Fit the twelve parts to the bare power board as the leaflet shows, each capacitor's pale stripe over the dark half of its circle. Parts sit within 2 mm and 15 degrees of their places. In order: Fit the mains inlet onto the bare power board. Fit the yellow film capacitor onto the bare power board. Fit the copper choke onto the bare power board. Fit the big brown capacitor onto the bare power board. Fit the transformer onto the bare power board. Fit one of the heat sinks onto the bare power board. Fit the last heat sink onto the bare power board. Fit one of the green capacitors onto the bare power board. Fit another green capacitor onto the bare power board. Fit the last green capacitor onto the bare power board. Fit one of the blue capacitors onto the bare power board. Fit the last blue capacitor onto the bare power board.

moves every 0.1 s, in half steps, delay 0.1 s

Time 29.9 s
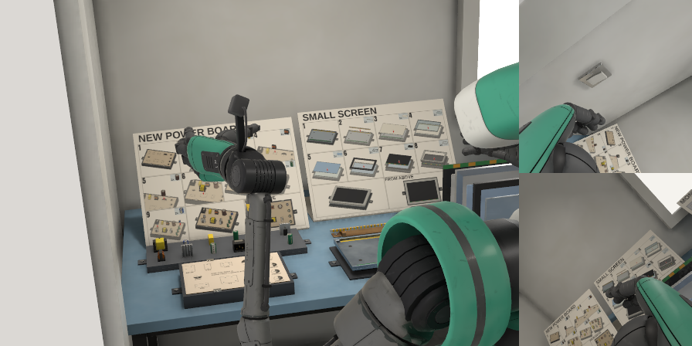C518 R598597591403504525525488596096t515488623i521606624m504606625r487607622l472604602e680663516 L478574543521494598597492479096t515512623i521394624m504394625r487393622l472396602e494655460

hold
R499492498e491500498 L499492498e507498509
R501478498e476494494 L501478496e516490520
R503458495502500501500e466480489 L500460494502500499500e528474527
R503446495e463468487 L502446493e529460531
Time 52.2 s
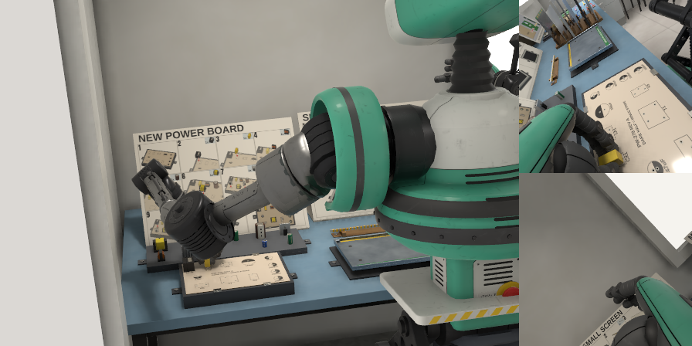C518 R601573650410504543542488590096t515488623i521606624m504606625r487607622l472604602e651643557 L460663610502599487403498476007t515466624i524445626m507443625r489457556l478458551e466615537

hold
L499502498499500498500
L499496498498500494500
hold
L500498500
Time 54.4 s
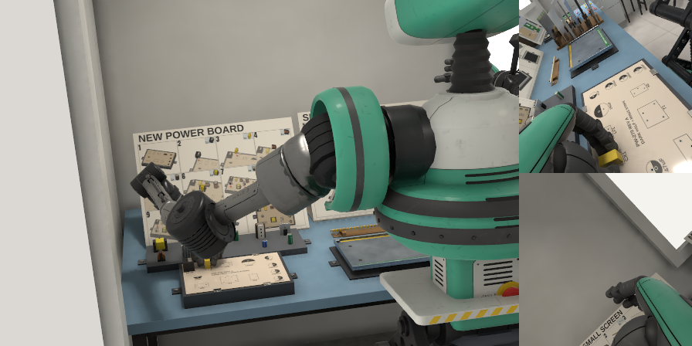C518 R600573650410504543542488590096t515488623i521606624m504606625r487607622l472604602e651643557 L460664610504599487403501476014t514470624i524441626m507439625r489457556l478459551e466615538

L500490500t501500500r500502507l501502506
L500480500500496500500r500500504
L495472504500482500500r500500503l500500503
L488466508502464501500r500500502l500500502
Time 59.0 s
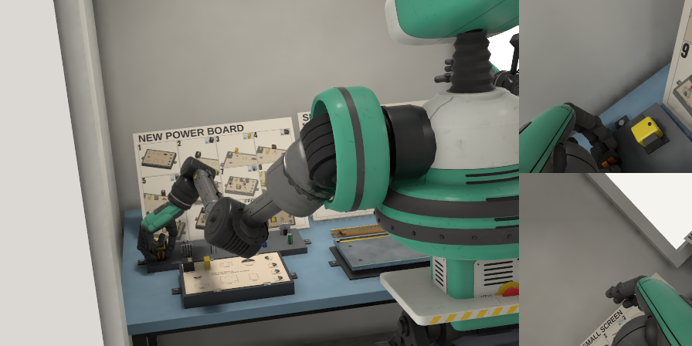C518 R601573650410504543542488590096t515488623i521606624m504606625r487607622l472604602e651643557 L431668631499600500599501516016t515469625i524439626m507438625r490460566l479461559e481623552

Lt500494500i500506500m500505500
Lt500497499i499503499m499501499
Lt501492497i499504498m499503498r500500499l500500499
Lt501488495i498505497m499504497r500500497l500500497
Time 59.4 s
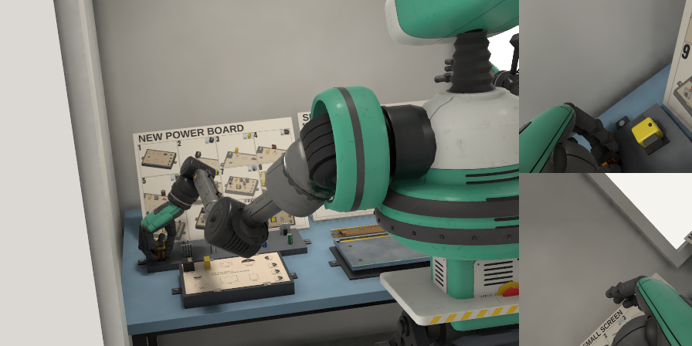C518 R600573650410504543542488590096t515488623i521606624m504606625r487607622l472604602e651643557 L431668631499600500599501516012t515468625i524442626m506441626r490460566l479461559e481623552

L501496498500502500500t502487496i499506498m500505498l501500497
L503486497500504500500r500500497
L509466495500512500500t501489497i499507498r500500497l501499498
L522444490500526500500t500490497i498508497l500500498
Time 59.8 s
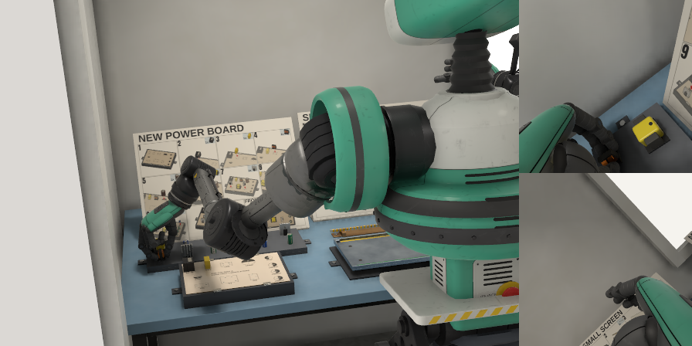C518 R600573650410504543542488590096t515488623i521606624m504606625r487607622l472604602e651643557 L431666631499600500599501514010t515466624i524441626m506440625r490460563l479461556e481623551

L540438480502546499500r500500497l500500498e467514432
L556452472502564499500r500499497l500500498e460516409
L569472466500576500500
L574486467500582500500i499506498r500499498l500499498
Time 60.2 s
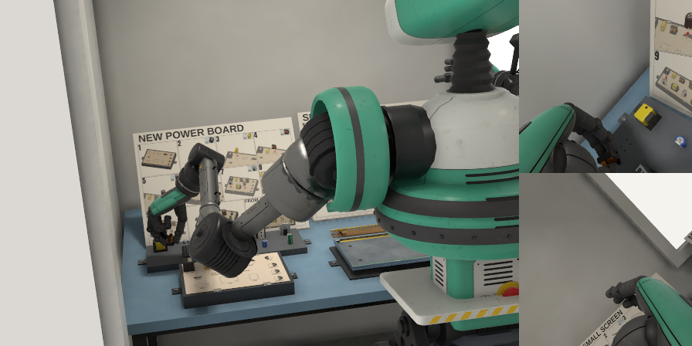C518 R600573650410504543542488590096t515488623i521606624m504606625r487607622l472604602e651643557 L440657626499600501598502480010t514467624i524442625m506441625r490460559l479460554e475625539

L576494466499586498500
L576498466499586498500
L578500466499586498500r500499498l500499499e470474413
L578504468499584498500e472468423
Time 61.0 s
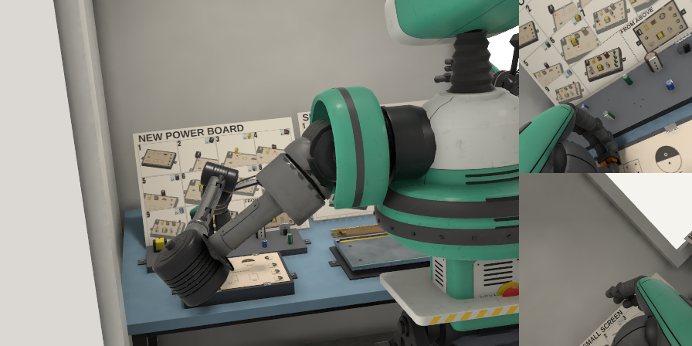C518 R600573650410504543542488590096t515488623i521606624m504606625r487607622l472604602e651643557 L468659613500600500529501404010t514467624i524442625m506441625r490457556l478459551e465620506

L513518494501514498500
L504508499499504498500
hold
L500498500
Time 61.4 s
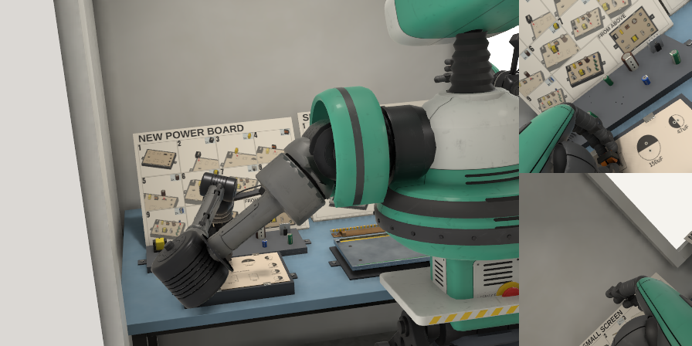C518 R600573650410504543542488590096t515488623i521606624m504606625r487607622l472604602e651643557 L471663612501600501519501402010t514467624i524442625m506441625r490457556l478459551e465619503

hold
hold
L499500496504498501500
L498502494507498502500
L498508494507498502500
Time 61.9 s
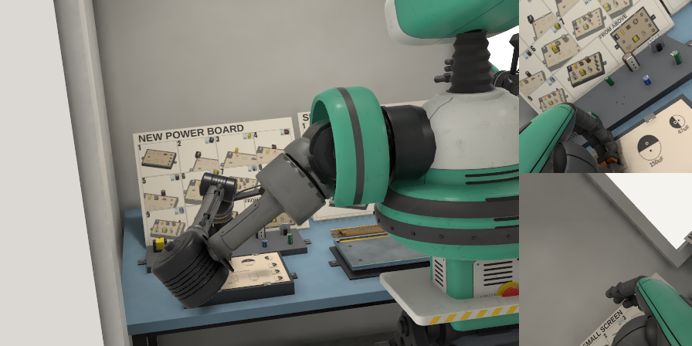C518 R600573650410504543542488590096t515488623i521606624m504606625r487607622l472604602e651643557 L471663612500600503520503402010t514467624i524442625m506441625r490457556l478459551e465620502

L499510498
L500512500
L501510502
hold
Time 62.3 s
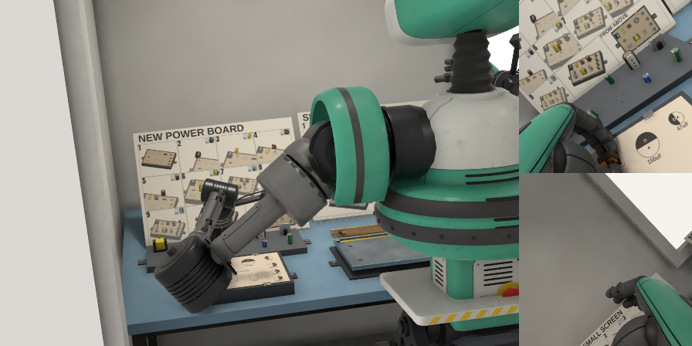C518 R600573650410504543542488590096t515488623i521606624m504606625r487607622l472604602e651643557 L471665612500600505520505402010t514467624i524442625m506441625r490457556l478459551e466621501

hold
hold
Lt501494499i499503499m500503499
L499498498t500501500i500501500m500501500
Li500499500m500499500
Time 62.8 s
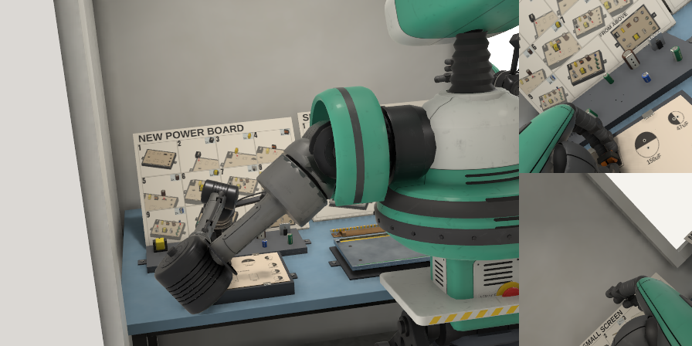C518 R600573650410504543542488590096t515488623i521606624m504606625r487607622l472604602e651643557 L471665612500600505520505402011t514467624i524442625m507441625r490457556l478459551e466621501

Lt500502500i500498500m500498500
Lt500502500i500497500m500497500
L500498500t500503500i500497500m500497500
L500496500t500508500i500491500m500492500r500502504l500501501
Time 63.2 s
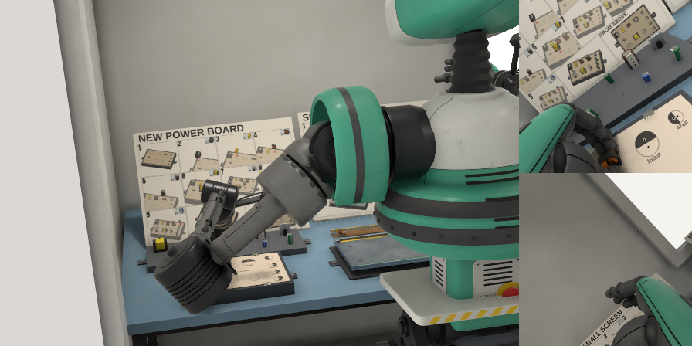C518 R600573650410504543542488590096t515488623i521606624m504606625r487607622l472604602e651643557 L471665612500600505520504402016t514470624i524439626m507438626r490457556l478459551e466620501

L501492502t501510500i500488500m500489500l501502505
L500484500r500502507l500501504
L502476501500498500500r500500504l500501503
L504468507500490500500t500501500r500500504l500500502
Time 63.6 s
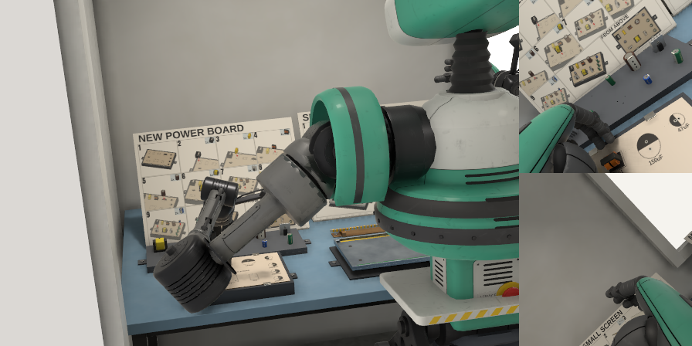C518 R600573650410504543542488590096t515488623i521606624m504606625r487607622l472604602e651643557 L471662612500600505521505402038t515480624i524427626m507427626r490459562l478460556e466620501

L507466519500478500500
L515476537498458501500r500500502l501500502
L522488556498436501500r500500502
L529496573498418499500l500500502
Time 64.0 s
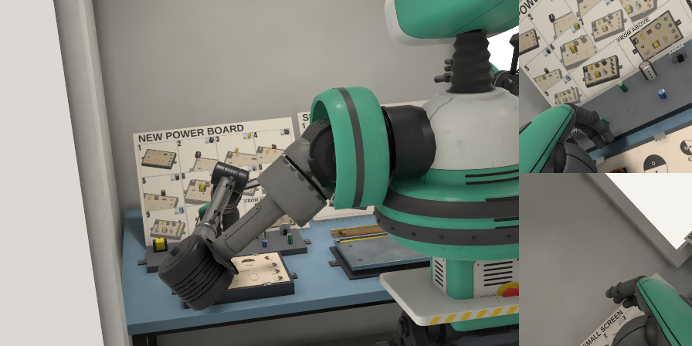C518 R600573649410504543542488590096t515488623i521606624m504606625r487607622l472604602e651643557 L473658617499600504540504408038t515480625i524427626m507427626r490459564l479460557e467622506

L533498582499408498500r500501501
L537498587499404498500l500500501
L537498587498402501500
L539500587498402501500
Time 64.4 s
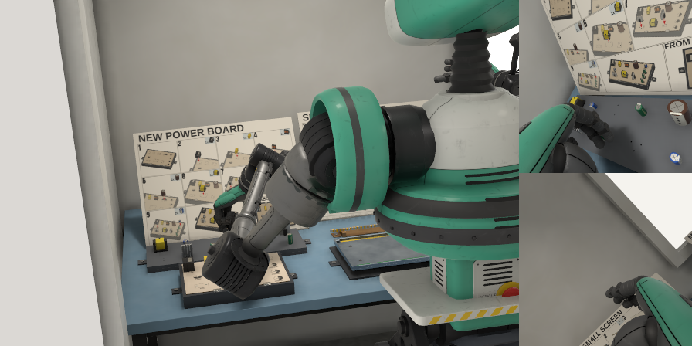C518 R600573650410504543542488590096t515488623i521606624m504606625r487607622l472604602e650643557 L479657633499600502586502449038t515480625i524427626m507427626r490460566l478461559e481633534

L538500585498404501500
L536504577499416498500
L531506566499426498500
L526510549500442500500
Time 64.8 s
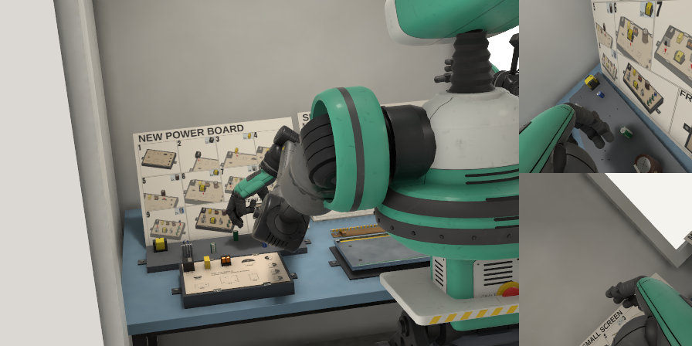C518 R601573650410504543542488590096t515488623i521606624m504606625r487607622l472604602e651643557 L486656649499600501600501508038t515480625i524427626m507427626r490460566l478461559e502626563

L520508536500460500500
L512506520500478500500
L504502507
hold
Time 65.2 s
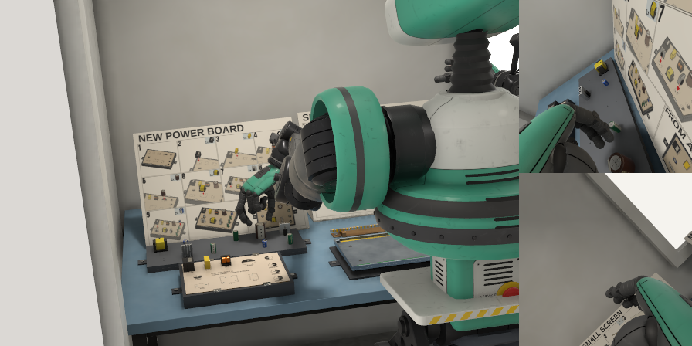C518 R601573650410504543542488590096t515488623i521606624m504606625r487607622l472604602e651643557 L489657656498600501594501533038t515480625i524427626m507427626r490460566l478461559e513612577

hold
L500500500
L500502500t500496500i500504500m500504500
L504514501t500494500i500506500m500506500
L506524500i500506500
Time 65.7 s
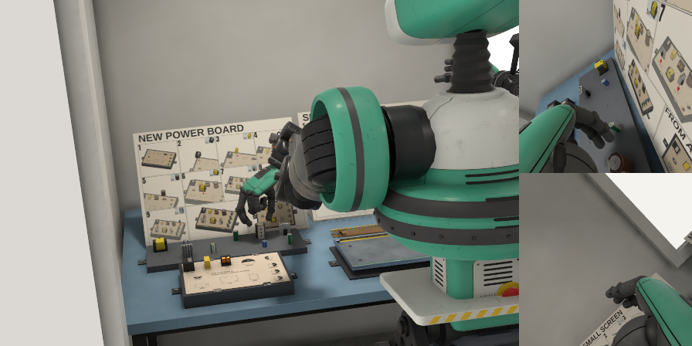C518 R600573650410504543542488590096t515488623i521606624m504606625r487607622l472604602e651643557 L489658656498600501594501533034t515478625i524429626m507429626r490460566l478461559e514611577

L506526500t500495500i500506500m500506500
L502520499t500496500i500506500m500506500
L500512500t500495500i500506500m500506500
Lt500495500i500506500m500506500
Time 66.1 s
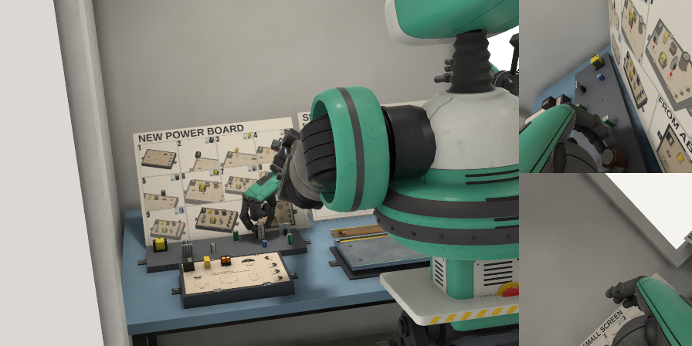C518 R600573650410504543542488590096t515488623i521606624m504606625r487607622l472604602e651643557 L490662656498600501594501533022t515472625i524436626m507435626r490460566l478461559e515611578

L500502500t500498499i499502499m500501499
Lt500494498i499503498m500503498r500500499
Lt501489497i499505498m499504498r500500497l500500497
Lt501488497i499506498m499505498l501500497
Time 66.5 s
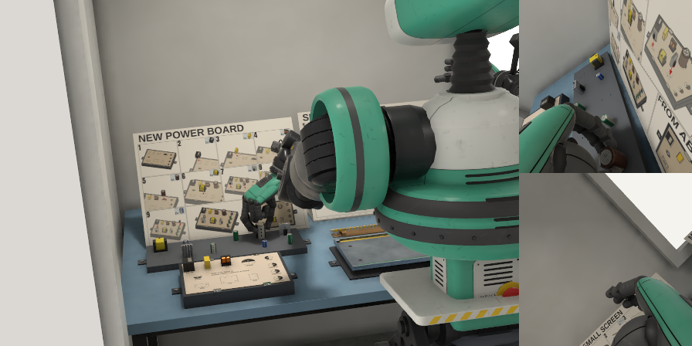C518 R600573650410504543542488590096t515488623i521606624m504606625r487607622l472604602e651643557 L490663656498600501594501533019t515472624i524438625m507437625r490460566l478461559e515611578

Lr500500497
L500492500m500505498r500500497l501499498
L499482498501502502500t501489497i499506498l500500498
L497468497501510502500r500500497l500500498
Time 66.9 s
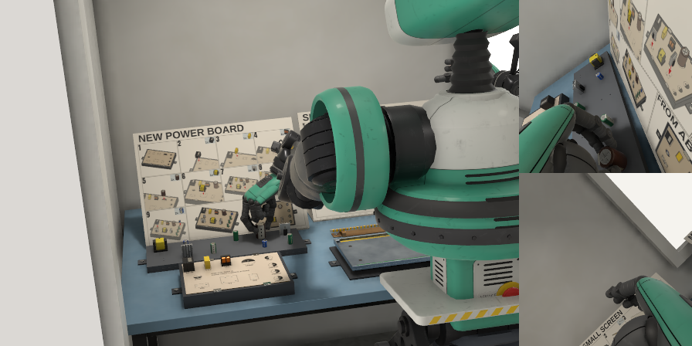C518 R600573650410504543542488590096t515488623i521606624m504606625r487607622l472604602e651643557 L490663656498600501594501533017t515471624i524438625m506438625r491460562l479460556e515611578

L495458489500522500500r500500497l500500498
L495462481499542498500
L491478469500560500500r499499498l500499498
L491492461500576500500e428572414
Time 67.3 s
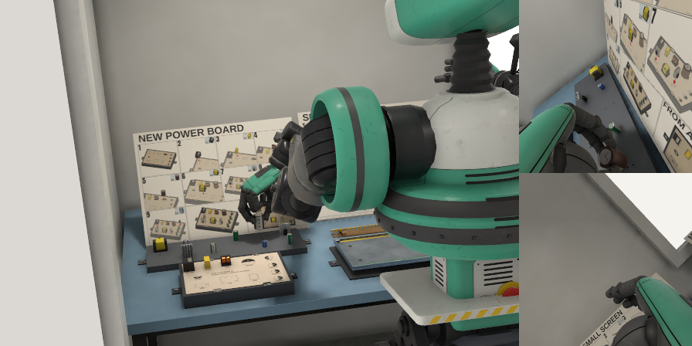C518 R601573650410504543542488590096t515488623i521606624m504606625r487607622l472604602e651643557 L489656654498600501598501519017t515470624i524438625m506438625r491460559l479460553e510618572

L493498458500584500500e422558407
L493498458498586501500r500499499l500499499e422542406
L494498458498586501500e424530407
L493498460500588500500e424516407
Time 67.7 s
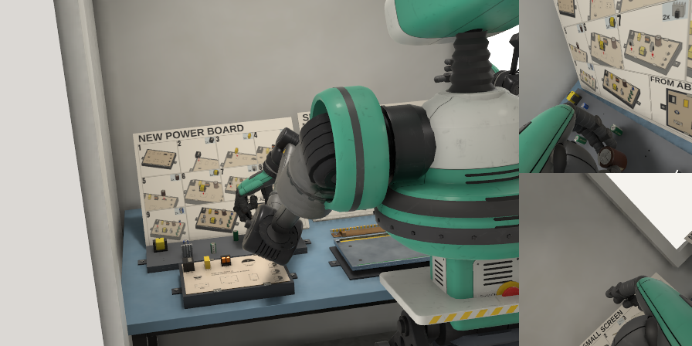C518 R600573650410504543542488590096t515488623i521606624m504606625r487607622l472604602e651643557 L488655646498600501593502464017t515470624i524438625m506438625r490459557l478459552e496630555

L493498460500588500500r500499499e425502409
L493496460500586500500
L493498460499586498500
L494498462499588498500
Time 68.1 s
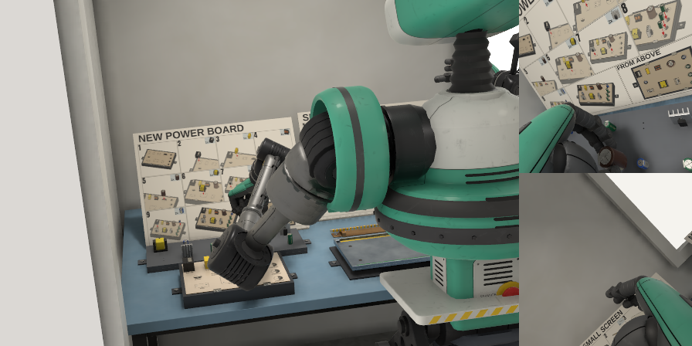C518 R600573650410504543542488590096t515488623i521606624m504606625r487607622l472604602e651643557 L487656638498600500557502418017t515470624i524438625m506438625r490458556l478458551e481632537

L494498462499588498500
L493498460499586498500
L493498460499586498500
L491498461499586498500
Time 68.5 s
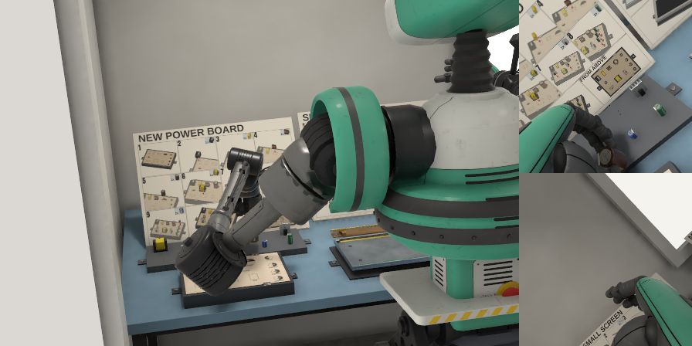C518 R600573650410504543542488590096t515488623i521606624m504606625r487607622l472604602e651643557 L486656630498600500501500400017t515470624i524438625m506438625r490458556l478458551e469625524

L492498463499588496500
L491498461499586496500
L491498461499586496500
L490502463499582496500
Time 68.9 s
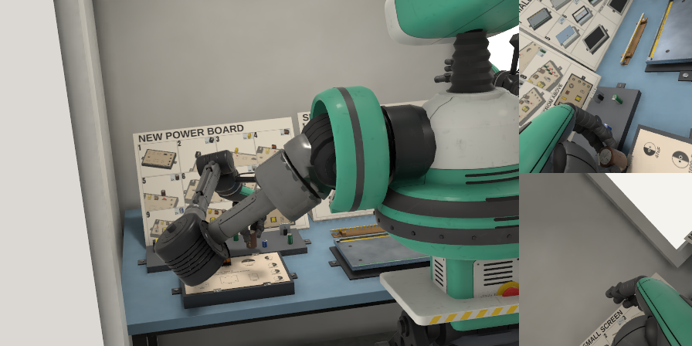C518 R600573650410504543542488590096t515488623i521606624m504606625r487607622l472604602e651643557 L485656622498600500444499417017t515470624i524438625m506438625r490458556l478458551e463618520

L491506467499578496500
L495512474499562498500
L495510483499542498500
L497508490499522498500
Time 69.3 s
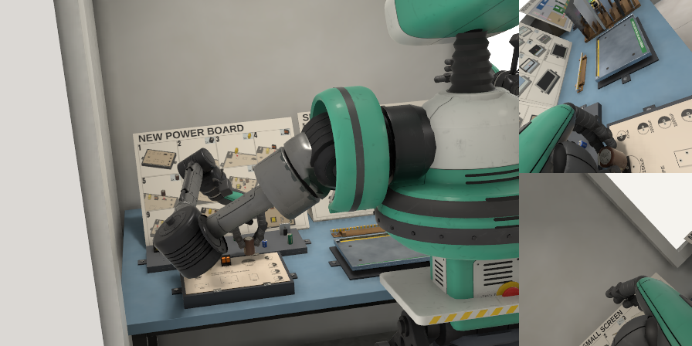C518 R600573650410504543542488590096t515488623i521606624m504606625r487607622l472604602e651643557 L484658614499600501409499459017t515470624i524438625m506438625r490458556l478458551e463616525

hold
hold
L500500500498500501500
hold
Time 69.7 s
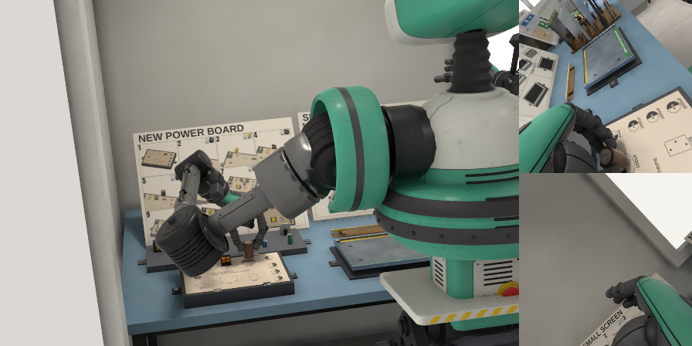C518 R600573650410504543542488590096t515488623i521606624m504606625r487607622l472604602e651643557 L483658614500600501406500465017t515470624i524438625m506438625r490458556l478458551e463617525

hold
L498500499500498500500
L495502497501496502500
L495506497
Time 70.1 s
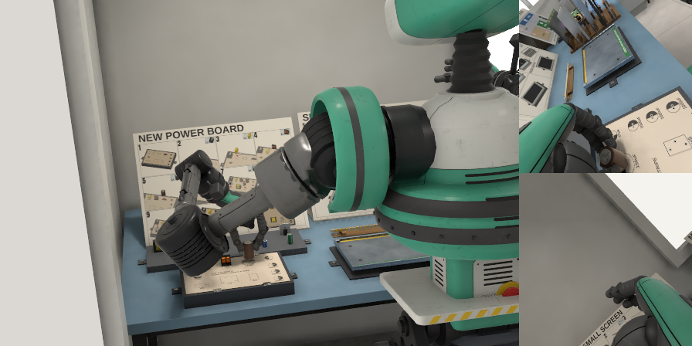C518 R600573650410504543542488590096t515488623i521606624m504606625r487607622l472604602e651643557 L483659614500600500406500465017t515470624i524438625m506438625r490458556l478458551e463616525

L497510497
L499512498
L500512500
hold
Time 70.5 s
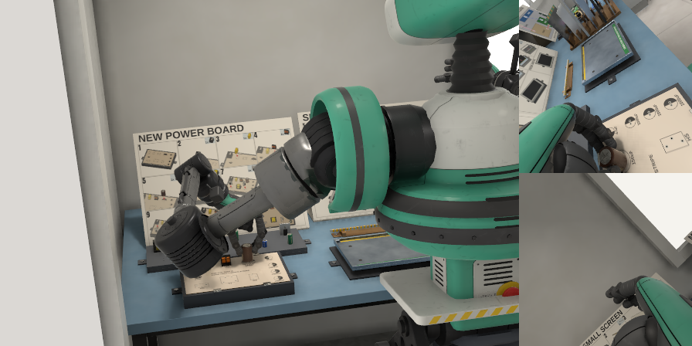C518 R600573650410504543542488590096t515488623i521606624m504606625r487607622l472604602e651643557 L483660613499600501407499464017t515470624i524438625m506438625r490458556l478458551e463617524

hold
hold
L500502500499500498500
L500496500
hold
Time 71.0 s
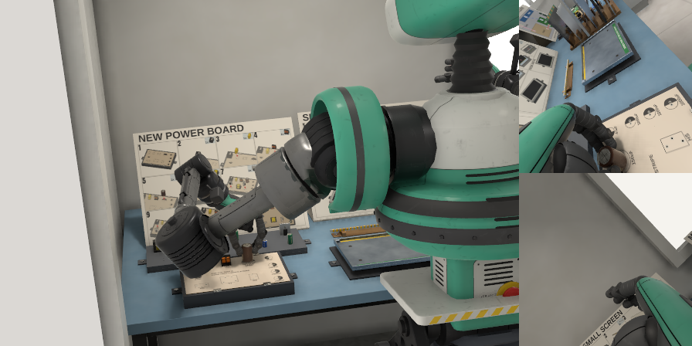C518 R601573649410504543542488590096t515488623i521606624m504606625r487607622l472604602e651643557 L483660613499600501407499464017t515470624i524439625m506438625r490458556l478458551e463617524

hold
L502502499502500499500
L502504499
L502506499
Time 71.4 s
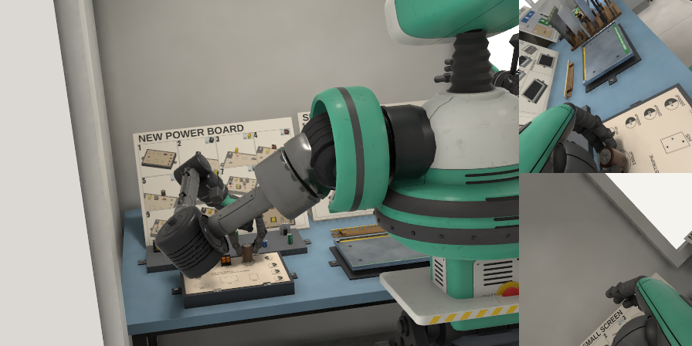C518 R600573650410504543542488590096t515488623i521606624m504606625r487607622l472604602e651643557 L483661613500600501407500464017t515470624i524438625m506438625r490458556l478458551e463617524

L500508500
hold
hold
hold
Lt500491498i499505499m500503499r500499500
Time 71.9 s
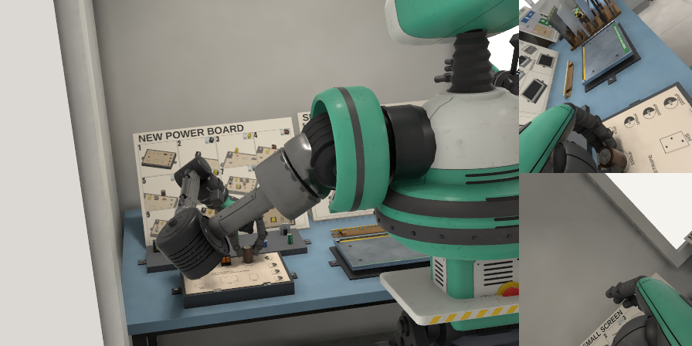C518 R600573650410504543542488590096t515488623i521606624m504606625r487607622l472604602e651643557 L483661613500600501407500464018t515471625i524438625m506438625r490457556l478458551e464617524

L500500500t500497500i500502500m500501500r500499500
Lt500501500i500499500m500499500r500501500
Lt500501500m500499500r500501500
Lt500502500i500498500m500498500
L500498500t500502500i500497500m500497500
L500496500t500505500i500493500m500493500r500500501l500501501
L500492500500498500500t500510500i500488500m500488500r500502503l500500503
L498486501500496500500t500511500i500488500m500488500r500501506l500501504
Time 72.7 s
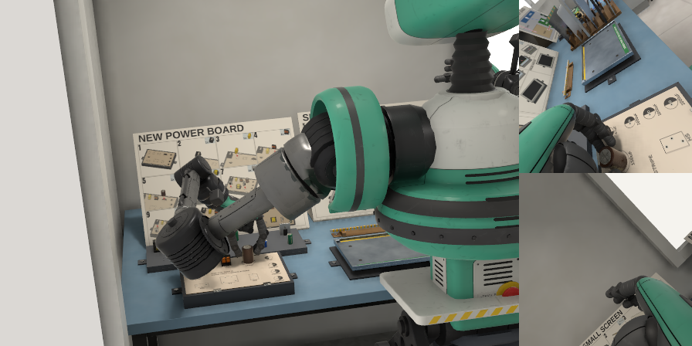C518 R600573650410504543542488590096t515488623i521606624m504606625r487607622l472604602e651643557 L483661613500600501407500464029t515476625i524432625m506432625r490458557l478459552e464617524

L494478502500492500500l501503504
L484474509498476499500i499496500r500500503l501502504
L471474516495456497500r500500502l501501504
L455482525495434497500r500500502
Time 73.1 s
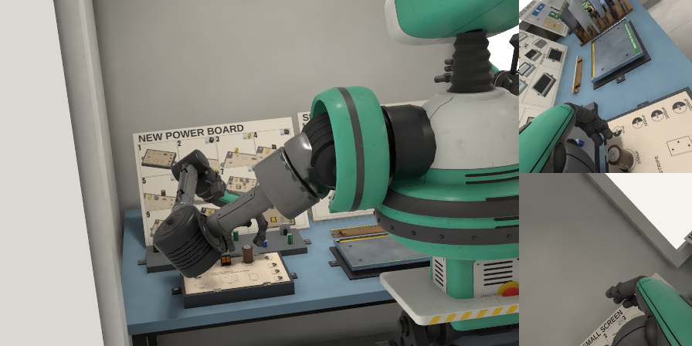C518 R600573650410504543542488590096t515488623i521606624m504606625r487607622l472604602e651643557 L480656615501600500414500449048t515485625i524422625m506422625r490460563l479461558e462616523

L445492532495416495500r500500502
L437498536495406495500r500500502l500500501
L435498537496402493500r500500502
L435498537498402494500
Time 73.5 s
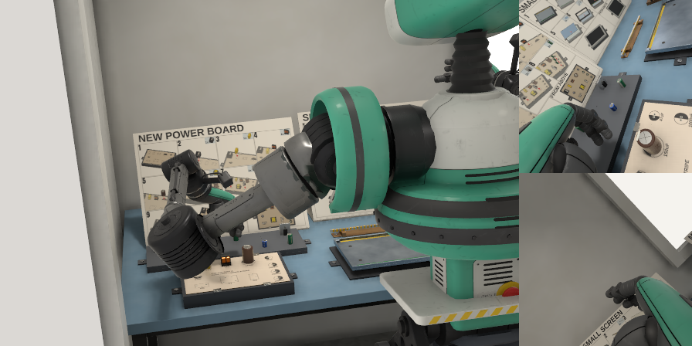C518 R600573650410504543542488590096t515488623i521606624m504606625r487607622l472604602e651643557 L470655621505600497451500413049t515485625i523422625m506422625r490460565l479461559e461615519

L435498537498402494500
L435498535500402494500
L435498535502402493500e514522515
L435500535504400493500
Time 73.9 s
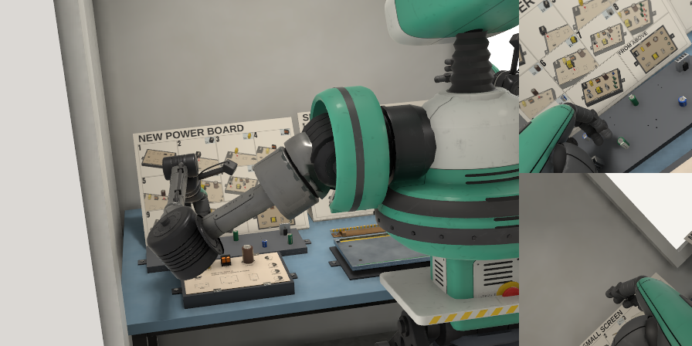C518 R600573650410504543542488590096t515488623i521606624m504606625r487607622l472604602e651643557 L455655629512599503524500403049t515485625i523421625m506422625r490460566l479461560e462616519

L437500534504400493500
L437500534507400494500
L437500534507402496500
L436502532508400498500
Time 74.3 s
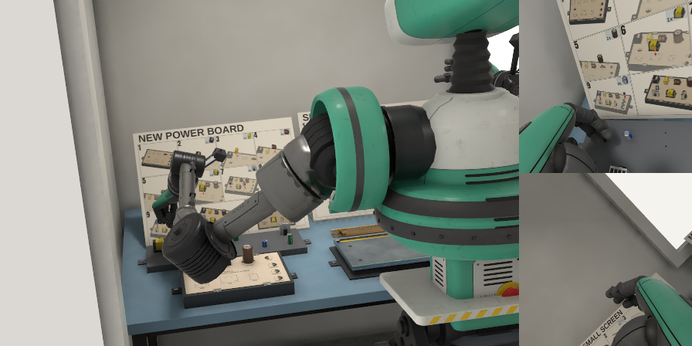C518 R600573650410504543542488590096t515488623i521606624m504606625r487607622l472604602e651643557 L443655636512598516580500439049t515485625i523421625m506422625r490460566l479461560e468622529

L439506534508402498500
L445518532506408500500
L452528530506418500500
L467528522504438501500
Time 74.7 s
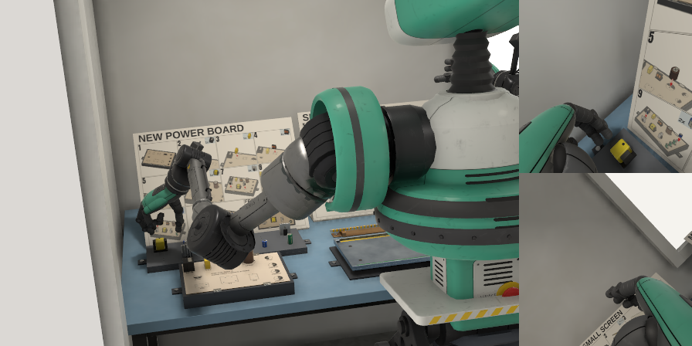C518 R600573650410504543542488590096t515488623i521606624m504606625r487607622l472604602e651643557 L431657643501597525600500497049t515485625i523421625m506422625r490460566l479461560e477622546

L479520514502458501500
L491512505501480502500
hold
hold
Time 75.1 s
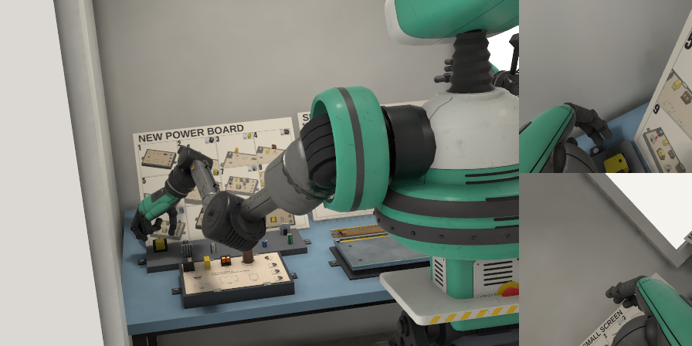C518 R600573650410504543542488590096t515488623i521606624m504606625r487607622l472604602e651643557 L428660645495596526599500516049t515485625i523421625m506422625r490460566l479461560e480620553

hold
hold
L501512502t500495500i500505500m500505500
L503526503
L502530501501500502500t500495500i500505500m500505500
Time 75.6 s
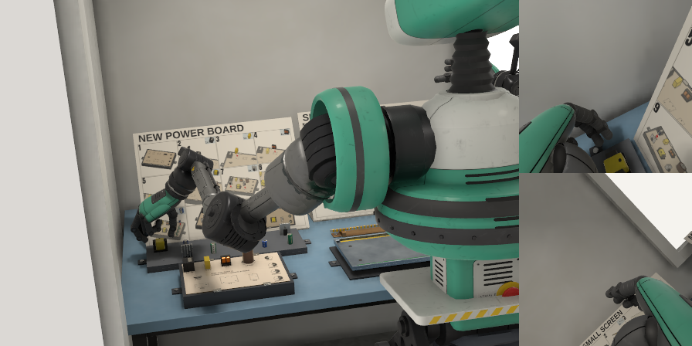C518 R600573650410504543542488590096t515488623i521606624m504606625r487607622l472604602e651643557 L428662645495596526599501516042t515482625i523425625m506425625r490460566l479461560e481621554

L500524500t500495500i500505500m500505500
L500514500t500496500i500505500m500505500
Lt500495500i500505500m500505500
Lt500501500i500505500m500505500
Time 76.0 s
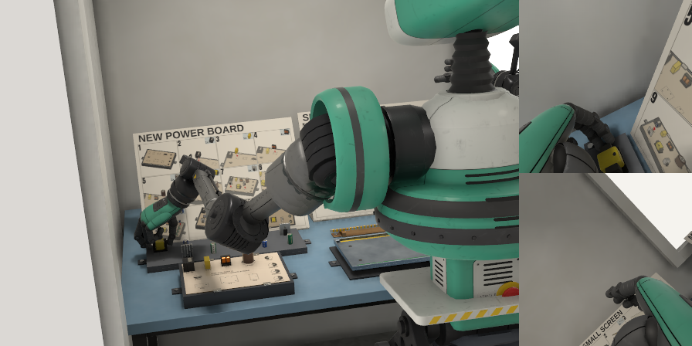C518 R600573650410504543542488590096t515488623i521606624m504606625r487607622l472604602e651643557 L428666645494596526599501516033t515478625i523430625m506430625r490460566l479461560e481621553

L500500500t500501500i500505500m501500500
Lt501495499i500501499m500501499
Lt501488498i500501499m500502499r500500498l500499498
Lt501484497i500503499m500505498r500500497l501500497
L499494498t501488497i499505499l501500497
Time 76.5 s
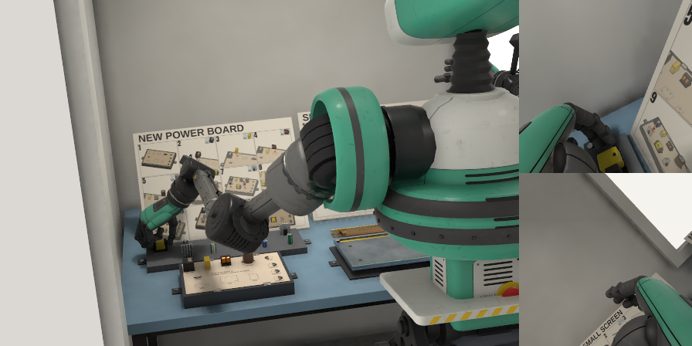C518 R600573650410504543542488590096t515488623i521606624m504606625r487607622l472604602e651643557 L428666645494596526599501516031t515478624i524432625m506432625r490460566l479461559e482621554

L499482498i499506499r500500497l501500497
L503462495500508500500m499506498r500500497
L509440489500522500500l500500498
L518438474499540498500r500500497l500500498e459508437
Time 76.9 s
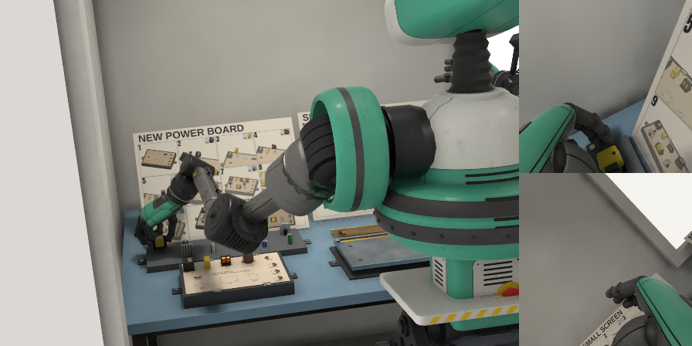C518 R600573650410504543542488590096t515488623i521606624m504606625r487607622l472604602e651643557 L429661645495596526599501512030t515476624i524432625m506432625r491460561l479461555e479622550

L527452463499560498500e450510410
L533472455499576498500r499499497l500499498e450506394
L539486454500584500500e453498391
L541492453499588498500
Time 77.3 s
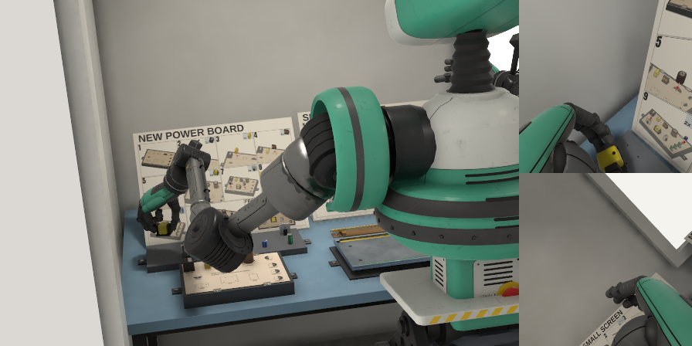C518 R600573650410504543542488590096t515488623i521606624m504606625r487607622l472604602e651643557 L434654638505597526597501478030t515476624i523432625m506432625r490460559l479460553e472623537

L545498452499590498500t500489498r500499498l500499499
L543496453499590498500
L543498453499588498500
L543498453499588498500
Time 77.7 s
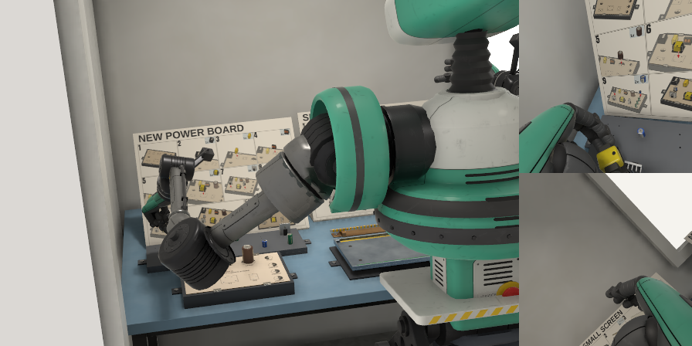C518 R600573650410504543542488590096t515488623i521606624m504606625r487607622l472604602e651643557 L443653629518597517568500427030t515477624i523432625m506432625r490458557l478459552e464620518

L543498455499588496500r500498499l500499499
L543498455499588496500
L543498453499588498500
L545500452499588498500
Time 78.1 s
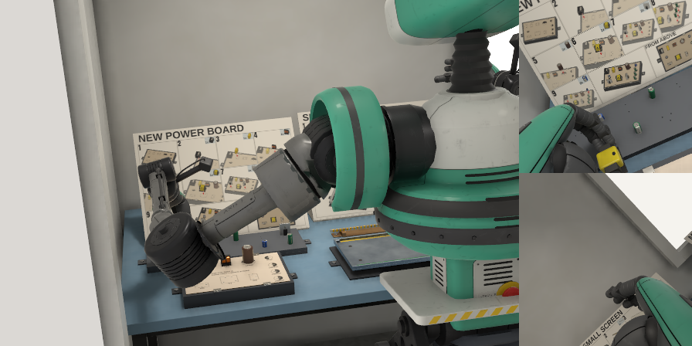C518 R600573650410504543542488590096t515488623i521606624m504606625r487607622l472604602e651643557 L451653619525597502515498401030t515477624i523432625m506432625r490457556l478458551e461614512

L543498453499588498500
L545500454499588498500
L545500452498588499500
L545502452498588499500
